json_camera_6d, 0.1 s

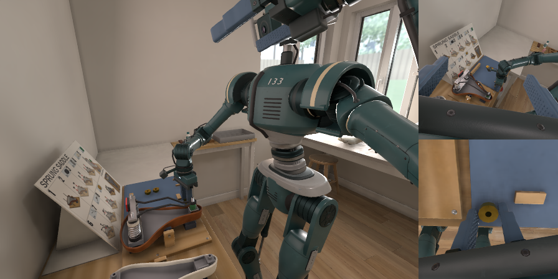R -93 247 815, 3 96 28, -61 -21 77, 31. L 57 -166 324, -66 14 73, 71 -19 68, 110. Base. Camera 480, -2 -96 -28
{"right": {"position": [-0.093, 0.247, 0.815], "rotation": [-0.793, 0.196, -0.577, -0.608, -0.206, 0.766], "gripper": 0.031}, "left": {"position": [0.057, -0.166, 0.324], "rotation": [-0.233, -0.972, -0.023, 0.711, -0.186, 0.678], "gripper": 0.110}, "base": [0.000, 0.000, 0.000]}

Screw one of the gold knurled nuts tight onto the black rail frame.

{"right": {"position": [-0.093, 0.246, 0.815], "rotation": [-0.793, 0.195, -0.577, -0.608, -0.206, 0.766], "gripper": 0.015}, "left": {"position": [0.057, -0.166, 0.324], "rotation": [-0.233, -0.972, -0.023, 0.712, -0.186, 0.678], "gripper": 0.110}, "base": [0.000, 0.000, 0.000]}
